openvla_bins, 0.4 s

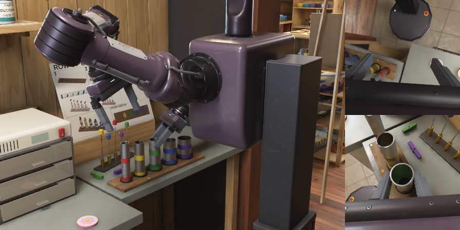R -59 95 1543, -63 78 -5, -39 -26 88, 40. L -138 4 1203, 38 87 32, -54 49 -69, 110. Base. Camera 654, -1 -96 -29

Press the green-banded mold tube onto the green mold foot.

128 139 131 128 128 128 70 128 128 128 128 128 128 255 128 128 128
